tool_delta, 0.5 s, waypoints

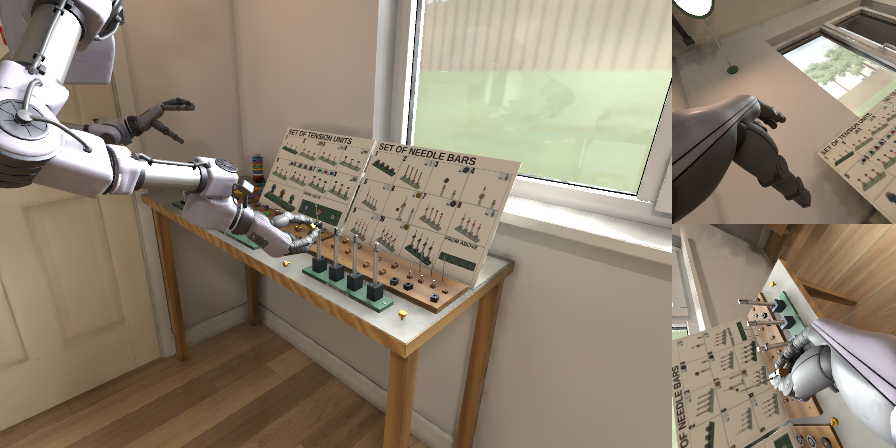R -53 306 786, 72 0 70, 45 77 -46, 7, tips 15 36 123, 22 59 125, 5 57 125, -12 43 55, -28 40 51. L -488 146 1286, 85 37 38, -39 92 -2, 96, tips 15 12 123, 26 -105 124, 5 -106 125, -16 -106 122, -40 -102 103. Base. Camera 434, 0 35 94, 100 -1 0

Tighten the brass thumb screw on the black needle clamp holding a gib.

R500500500500499500498t501500500i500501501m500500499r500499501l500500500 L500500500500500500500t500500500i500500500m500500500 B500500500
